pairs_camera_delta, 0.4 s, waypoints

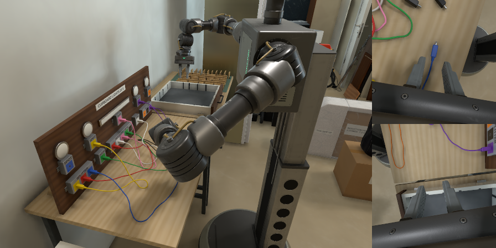R -13 -287 1482, -5 97 23, -98 -9 16, 32. L -33 185 1055, 7 59 81, 99 9 -14, 32. Base. Camera 1572, 0 -87 -49

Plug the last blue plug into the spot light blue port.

R: position x=+0 y=+0 z=+0 | L: position x=+5 y=+39 z=+52 rotation rx=-1.5 ry=+0.3 rz=-0.5 | base forward=+0 left=+0 turn_left=+0.0
